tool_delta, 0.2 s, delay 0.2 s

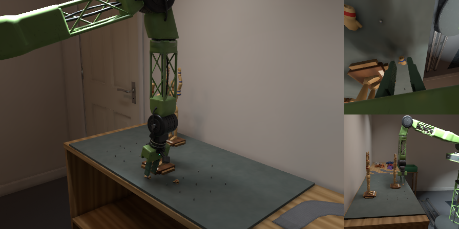R -86 611 1232, -22 96 16, -69 -4 -73, 27. Base. Camera 1487, 0 28 96, 100 -1 0

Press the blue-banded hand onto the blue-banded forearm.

R503501488502565501506 B500500500
